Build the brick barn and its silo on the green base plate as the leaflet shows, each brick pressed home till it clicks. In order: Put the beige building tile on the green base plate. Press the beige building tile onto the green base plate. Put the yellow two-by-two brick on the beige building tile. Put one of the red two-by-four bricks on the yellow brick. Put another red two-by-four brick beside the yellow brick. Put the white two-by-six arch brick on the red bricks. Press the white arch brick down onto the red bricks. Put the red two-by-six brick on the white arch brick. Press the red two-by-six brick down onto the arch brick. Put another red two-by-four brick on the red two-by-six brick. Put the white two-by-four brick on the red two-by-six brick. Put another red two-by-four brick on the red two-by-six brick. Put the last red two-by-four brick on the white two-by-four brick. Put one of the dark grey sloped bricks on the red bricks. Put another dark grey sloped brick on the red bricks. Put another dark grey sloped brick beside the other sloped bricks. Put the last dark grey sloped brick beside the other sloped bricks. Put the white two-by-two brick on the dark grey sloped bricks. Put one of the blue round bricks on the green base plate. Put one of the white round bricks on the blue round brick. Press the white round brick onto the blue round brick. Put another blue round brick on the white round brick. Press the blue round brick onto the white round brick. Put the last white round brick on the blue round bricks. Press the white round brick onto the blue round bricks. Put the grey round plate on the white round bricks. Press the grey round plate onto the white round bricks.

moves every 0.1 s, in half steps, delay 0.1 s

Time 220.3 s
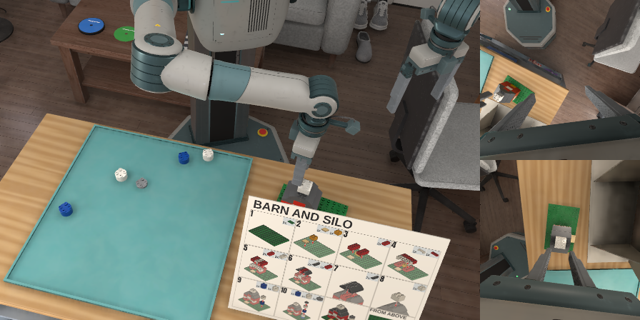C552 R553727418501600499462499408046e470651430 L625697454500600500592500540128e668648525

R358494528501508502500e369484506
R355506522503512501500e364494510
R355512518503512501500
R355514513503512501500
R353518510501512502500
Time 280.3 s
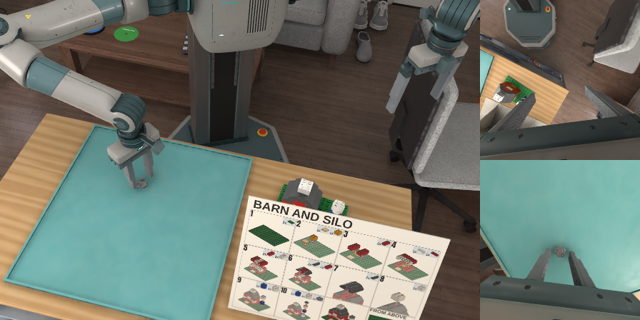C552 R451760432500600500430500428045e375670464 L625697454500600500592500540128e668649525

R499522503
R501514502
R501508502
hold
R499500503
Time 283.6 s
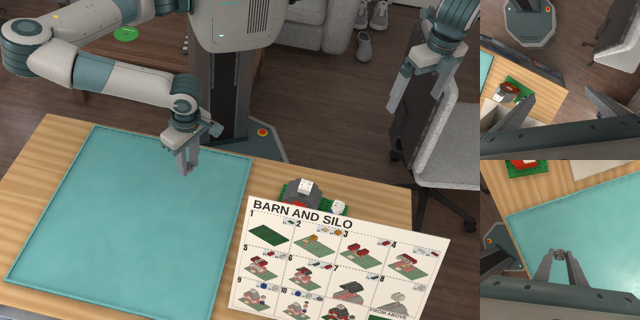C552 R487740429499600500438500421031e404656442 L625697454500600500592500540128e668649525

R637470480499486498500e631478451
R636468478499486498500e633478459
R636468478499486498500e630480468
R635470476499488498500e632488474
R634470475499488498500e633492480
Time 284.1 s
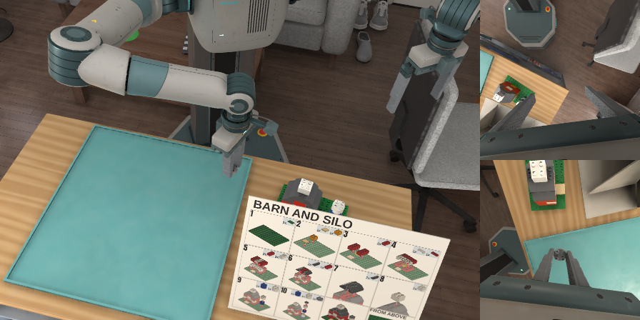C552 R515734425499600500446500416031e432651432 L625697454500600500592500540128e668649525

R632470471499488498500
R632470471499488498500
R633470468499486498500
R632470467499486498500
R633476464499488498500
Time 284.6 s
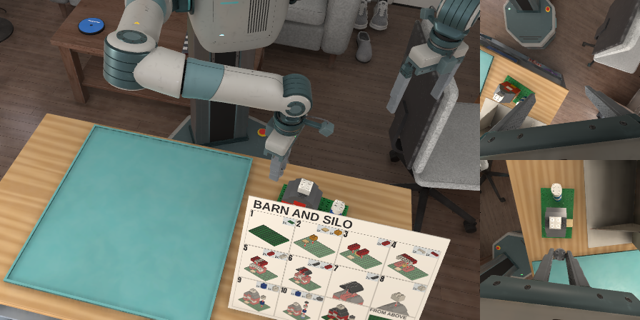C552 R544728419499600501454500411031e460650429 L625697454500600500592500540128e668649525

R632482462497488499500
R629498461497488499500
R625518461496490497500
R604546466496492497500
R580570472
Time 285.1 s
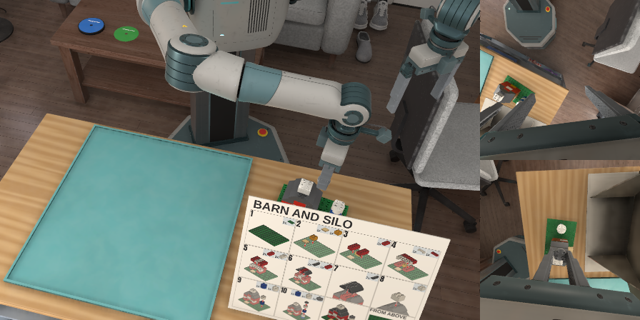C552 R572726411499600501462501408031e490654434 L625697454500600500592500540128e668649525

R547576481
R522570490
R504550495
R497532499
R497516499
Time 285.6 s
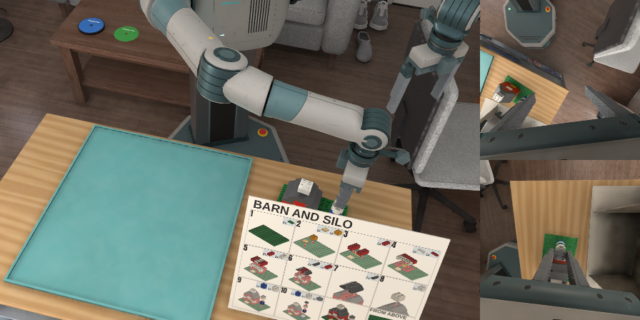C552 R583740407500600500464500407031e503664437 L625697454500600500592500540128e668649525

hold
hold
hold
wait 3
R495496503
R493496504
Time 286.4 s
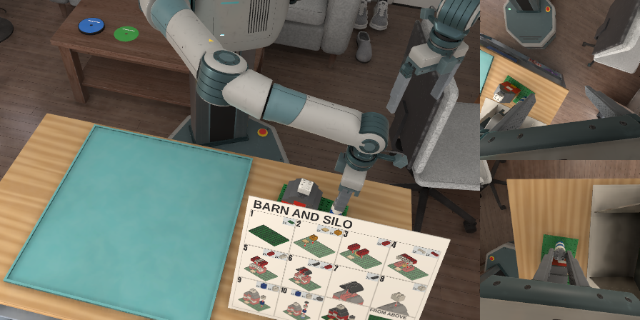C552 R583742407500600500464500407031e503665437 L625697454500600500592500540128e668649525

hold
hold
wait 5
R498504501
R498508501499500498500
R498514501
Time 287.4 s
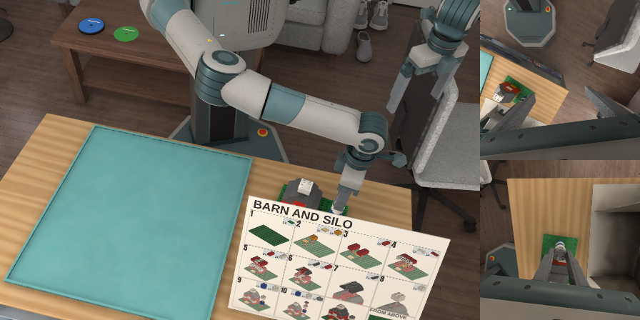C552 R583742407500600500463500407031e502665437 L625697454500600500592500540128e668649525

R498514501
R498510501
hold
hold
R498500501
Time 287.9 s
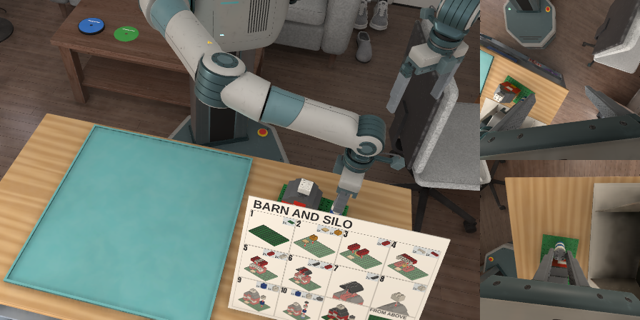C552 R583744407501600499463500407031e502667437 L625697454500600500592500540128e668649525

R498498501498500501510
hold
hold
R496496502
hold
hold
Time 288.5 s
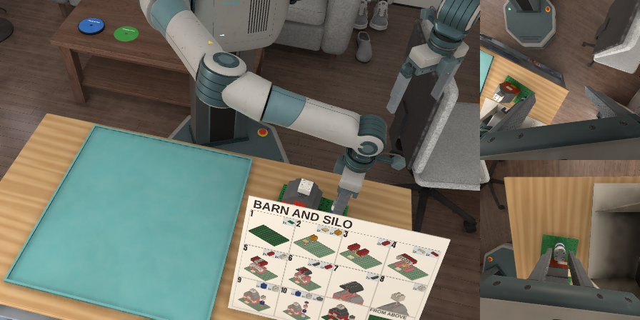C552 R583744407500600499463499407041e503667437 L625697454500600500592500540128e668649525

hold
hold
R498484501
R496472502
R497472504502500499500
R496482505503500501500
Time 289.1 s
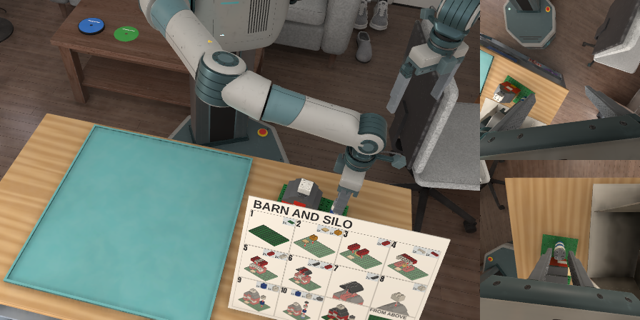C552 R583742407500600498463499407041e502665437 L625697454500600500592500540128e668649525

hold
hold
hold
R496498502500498500468
hold
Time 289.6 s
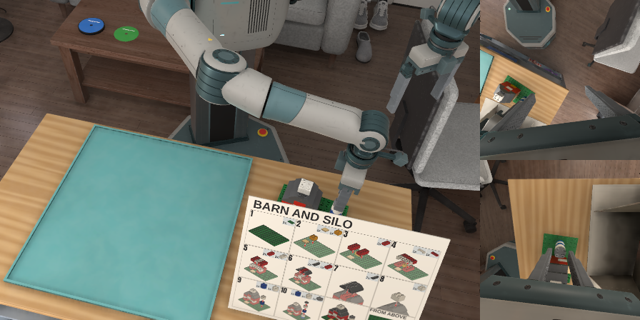C552 R583740407500600500463500407041e503665437 L625697454500600500592500540128e668649525

hold
hold
hold
R498504501
R498512501
R496522502
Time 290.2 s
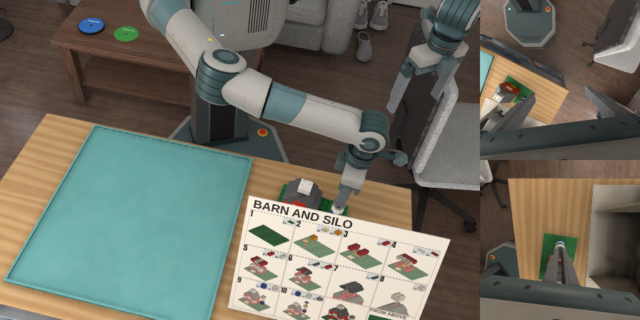C552 R583741407500600500464500407008e503665437 L625697454500600500592500540128e668649525

R496526502
R496524502
hold
hold
R496508502
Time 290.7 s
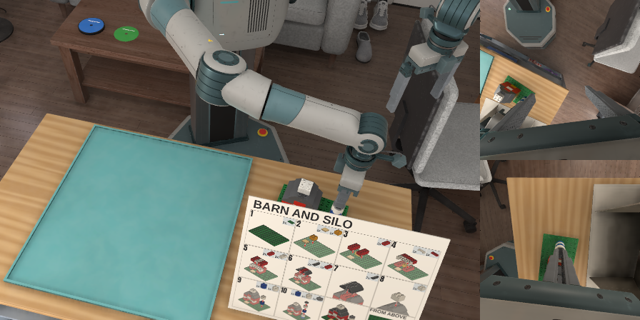C552 R583742407500600499464499407009e503666437 L625697455500600500592500540128e668649525

R496494502
R496478502
R496458502
R497430506
R493412513500500500540
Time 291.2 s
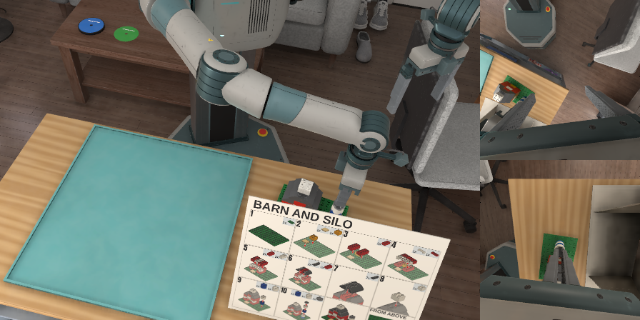C552 R583739407500600500464500407008e503665437 L625697454500600500592500540128e668649525

R490406519500500500540
R485412527500500500540e487446505
R482420537500500500540e480444504
R477428549500500500527
R472436561
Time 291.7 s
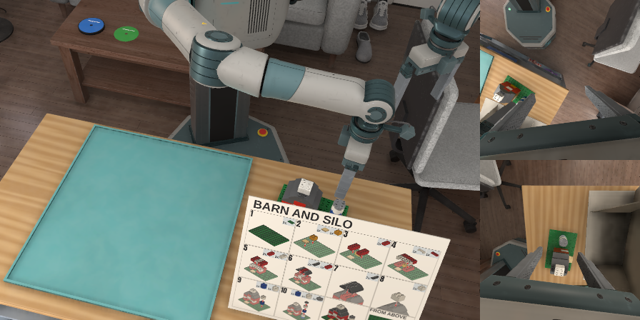C552 R581721412500600499464499407089e499653438 L625697454500600500592500540128e668649525

R468446570
R462456580
R458466587
R460476581
R467484573
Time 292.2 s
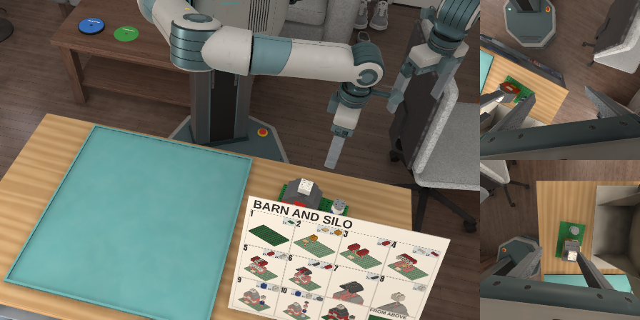C552 R574712427500600499464499407089e490643437 L625697454500600500592500540128e668649525

R469490565
R474494560
R479496541
hold
R494498510
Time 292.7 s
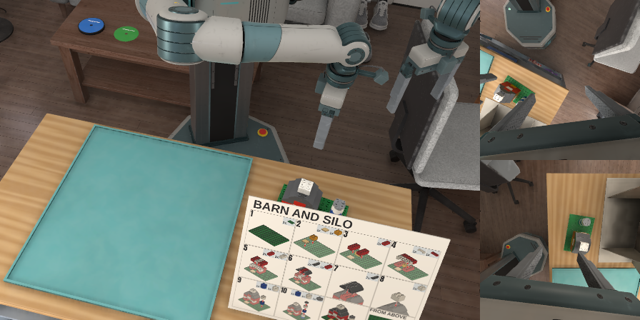C552 R568710439500600499464499407089e483639437 L625697454500600500592500540128e668649525

hold
hold
hold
R496498502
hold
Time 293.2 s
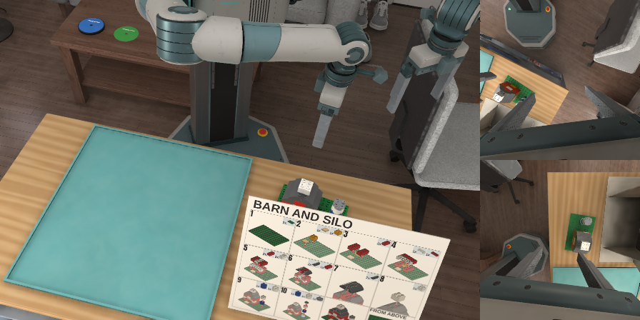C552 R568710439500600500464500407089e483639436 L625697454500600500592500540128e668649525

hold
hold
hold
hold
hold
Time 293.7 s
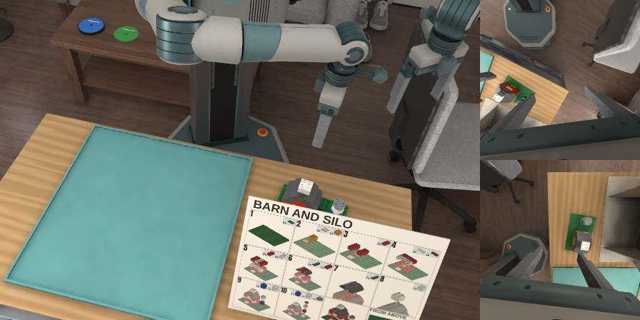C552 R568710439500600500464500407089e483639436 L625697454500600500592500540128e668649525

done
